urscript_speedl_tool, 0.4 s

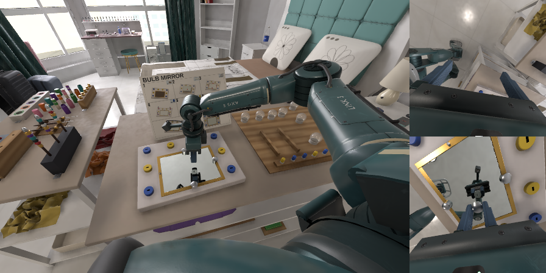R -42 443 382, -3 100 0, -9 -1 100, 23. L -413 247 28, 0 100 1, -50 -1 86, 110. Base. Head -26 42. Camera 1333, 0 67 74, 100 0 0

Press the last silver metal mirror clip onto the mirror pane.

speedl(in_tool([0.216, -0.055, 0.009, 0.00, 0.00, 0.00]), a=5) # right
rq_move(233) # right
speedl(in_tool([0.000, 0.000, 0.000, 0.00, 0.00, 0.00]), a=5) # left
rq_move(0) # left
set_base([0.000, 0.000, 0.000])
set_head([0.00, 0.00])
